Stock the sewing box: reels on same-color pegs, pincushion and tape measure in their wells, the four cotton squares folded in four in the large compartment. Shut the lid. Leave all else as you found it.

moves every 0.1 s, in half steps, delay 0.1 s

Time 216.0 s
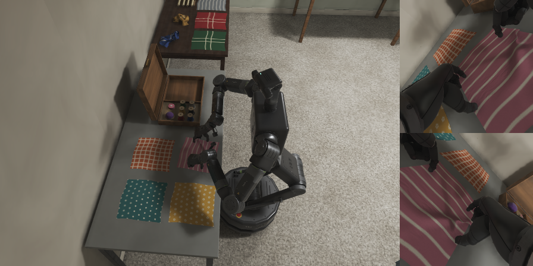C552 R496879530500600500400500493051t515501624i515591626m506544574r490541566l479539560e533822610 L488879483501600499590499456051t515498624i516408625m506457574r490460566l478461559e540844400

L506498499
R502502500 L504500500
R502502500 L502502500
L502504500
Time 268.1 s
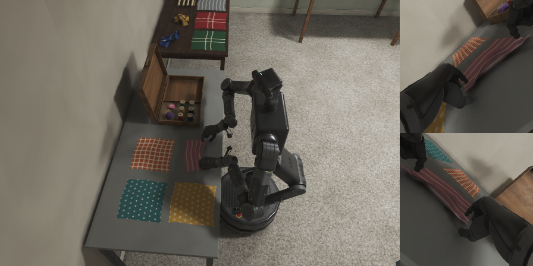C552 R508878531470595496406470486021t515522625i515572625m506544574r490541566l479539560e548834616 L504878479471595509591531473021t515478625i515428626m507456574r490460566l478461560e566852394

R508474497503490494500 L513478491497504494500
R494470497503488492500 L497472488497504490500
R486470499503486490500e479460510 L489468485495504488500e464474485
R486470499503488490500 L487468485495504490500
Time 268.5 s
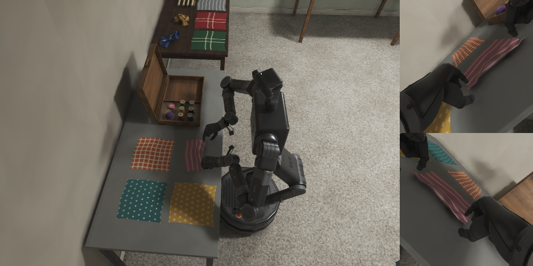C552 R508873530475597496406475477022t515522625i515572625m506544574r490541566l479539560e545829617 L505873477476597507592525471021t515478625i515428626m507456574r490460566l478461560e562848392

R486468499503488490500 L487468485497504490500
R488468497503486490500 L487472487497504490500
R488468499503486490500 L491482493
R490470499503488490500
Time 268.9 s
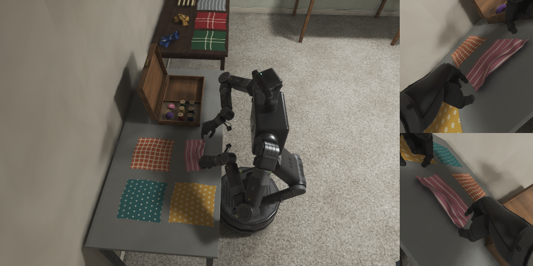C552 R505866530484599496407484467022t515522625i515572625m506544574r490541566l479539560e542822619 L503868474482598506593519467021t515478625i515428626m507456574r490460566l478461560e557844390

R494480499 L500498500
hold
R500498500
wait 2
R498500498500496500500t500499500i499501500 L498498498500502498500
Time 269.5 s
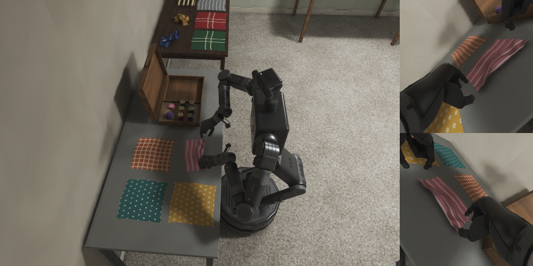C552 R505864530486599496407485465022t515522625i515572625m506544574r490541566l479539560e541819619 L503868474482598506593519468021t515478625i515428626m507456574r490460566l478461560e557844390

R496500496500494500500 L498498496
R491498495502490498500i500501500 L493496493500504498500
R487498491502486498500 L491494489498504498500
R485496487502480498500 L489490485498506498500
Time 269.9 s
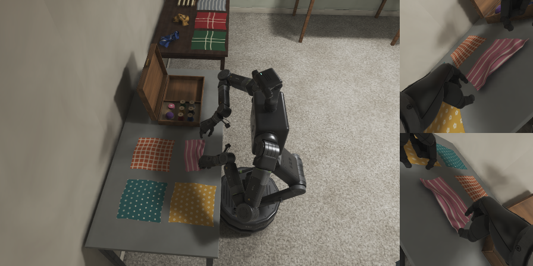C552 R504864529487599497409486460023t515521625i515573625m506544574r490541566l479539560e541818620 L502868473483598506592518466021t515478625i515428626m507456574r490460566l478461560e556842388

R483496486502476498500 L489490485498508498500
R482496484502476498500 L487492485500508496500
R482496484502476496500 L487492485500508496500
R482496484504476496500e481476492 L486490483498508498500
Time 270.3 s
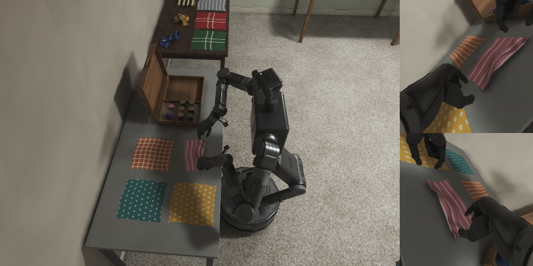C552 R500864526489599496416489446023t515521625i515573625m506544574r490541566l479539560e538814619 L499866470486599505591515461021t515478625i515428626m507456574r490460566l478461560e555837384

R482496484504476498500e481474494 L488490483498508498500
R484496483502478498500 L489490485500508498500
R483496486502478498500 L489490485500506496500
R483498486502476496500 L489490485498506496500
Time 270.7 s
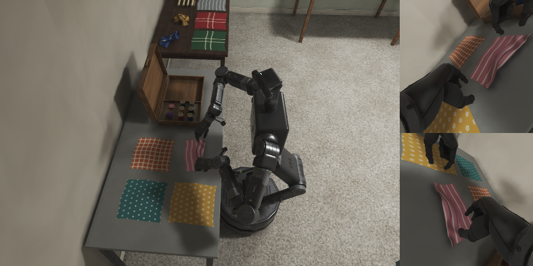C552 R496863522492600497428492431023t515521625i515573625m506544574r490541566l479539560e535810617 L496864466488599505588513455021t515478625i515428626m507456574r490460566l478461560e555831381

R483496486502476496500 L487490485498508496500
R483496486502476496500 L487490485498508498500
R484496483502476498500 L488490483498508498500
R484496483502476498500 L489490485498508498500
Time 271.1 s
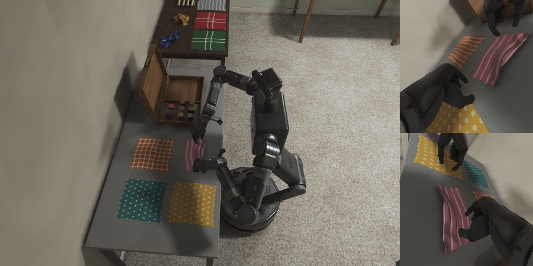C552 R493863518496600497441495420023t515521625i515573625m506544574r490541566l479539560e531806615 L494862463490599504586510450021t515478625i515428626m507456574r490460566l478461560e555827379

R485496485502476498500 L489490485500508496500
R483496486502476496500 L489490485500508496500
R483496486504478496500 L487490485498508498500
R484496483504478498500 L487490485498506498500
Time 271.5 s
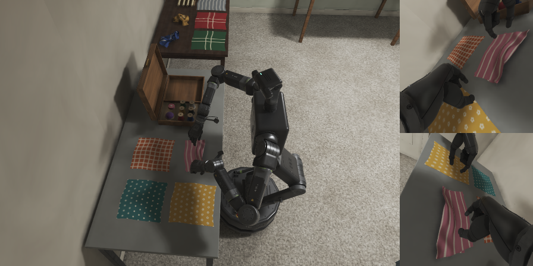C552 R490863516498600498453498412023t515521625i515573625m506544574r490541566l479539560e527803610 L492861460493600504584508446021t515478625i515428626m507456574r490460566l478461560e555823377

R484500483502476498500 L489490485498506496500
R487504485502476498500 L489490485500508496500
R489506485500476498500 L489490485500508498500
R491512485500476500500e484504475 L489490485498508498500
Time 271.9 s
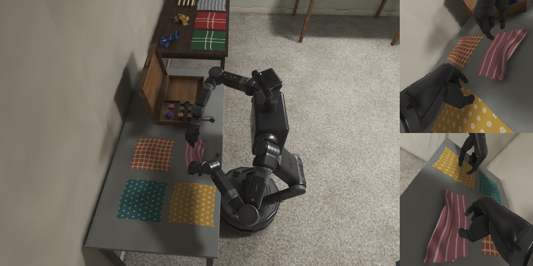C552 R486863512500600500469500405023t515521625i515573625m506544574r490541566l479539560e523803605 L489859457495600503581506441021t515478625i515428626m507456574r490460566l478461560e554820376

R493516485500476500500 L489490485498508498500
R493518485500476502500 L489490485498508496500
R493518485500478500500 L489488485498506496500
R493520485500478500500 L489490487498506498500
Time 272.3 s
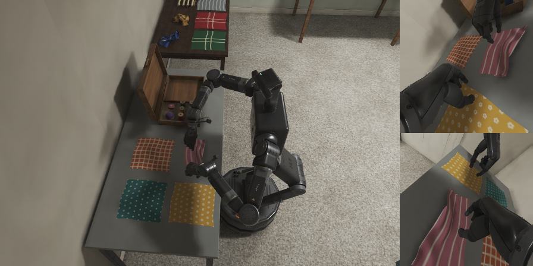C552 R484867508500600500487500401023t515521625i515573625m506544574r490541566l479539560e520805600 L486858453498600502577503437021t515478625i515428626m507456574r490460566l478461560e554818375

R493520487500478500500 L489490487498508498500
R495524486500480502500 L489490485498508498500
R495530488500482500500 L491488485498508496500
R497536494500488500500 L491490487500506498500
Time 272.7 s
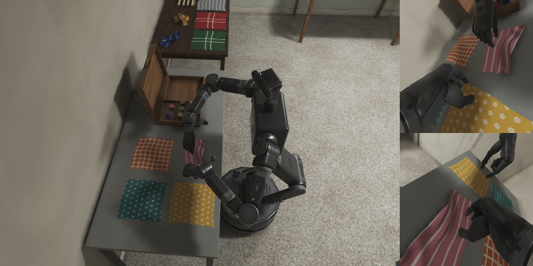C552 R482873505500600501501501400023t515521625i515573625m506544574r490541566l479539560e518810594 L483856449499600500574501432021t515478625i515428626m507456574r490460566l478461560e553817375

R500536500 L493490493500506498500
R502526502 L495494494
R502516502
L500496500
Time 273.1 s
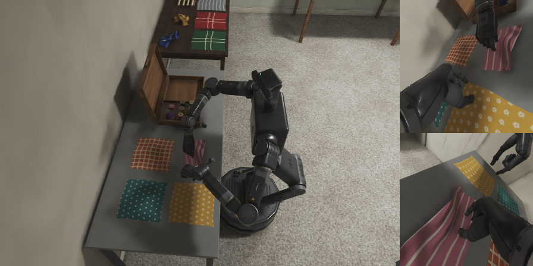C552 R482878505500600501504501400023t515521625i515573625m506544574r490541566l479539560e518814593 L482855448501600501572500430021t515478625i515428626m507456574r490460566l478461560e552816375

hold
L502498500
hold
R502498502
hold
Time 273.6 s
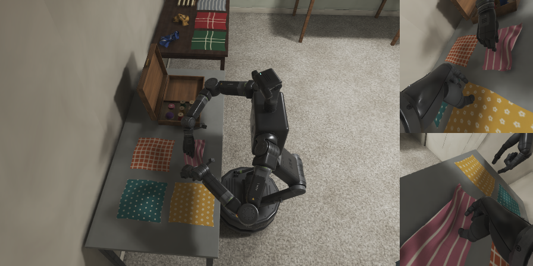C552 R482879505500600501504501400023t515521625i515573625m506544574r490541566l479539560e518814593 L482855448500600500572500430021t515478625i515428626m507456574r490460566l478461560e552816375

hold
R504498504 L504496504
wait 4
R502500502
R502502502
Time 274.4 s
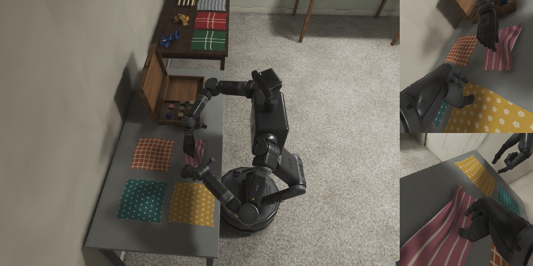C552 R483879505500600501504501400023t515521625i515573625m506544574r490541566l479539560e518814593 L482855448500600500572500430021t515478625i515428626m507456574r490460566l478461560e552816375

R502504502
hold
R502504502
R502504502
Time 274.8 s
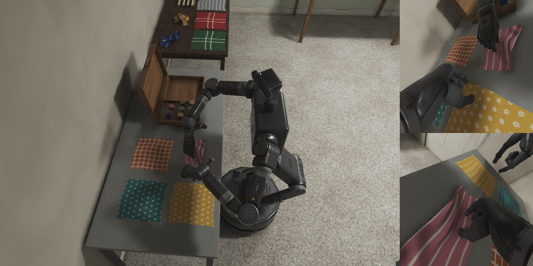C552 R483880505500600501504501400023t515521625i515573625m506544574r490541566l479539560e518815593 L482855448500600500572500430021t515478625i515428626m507456574r490460566l478461560e552816375

R502504500
R500502500
R502502502
R502504502
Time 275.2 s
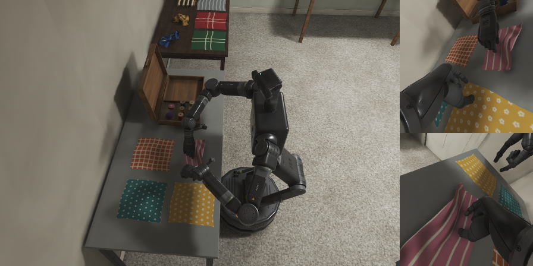C552 R483881505500600501504501400023t515521625i515573625m506544574r490541566l479539560e518816593 L482855448500600500572500430021t515478625i515428626m507456574r490460566l478461560e552816375

R502504502
R502504502
hold
Rt501499500
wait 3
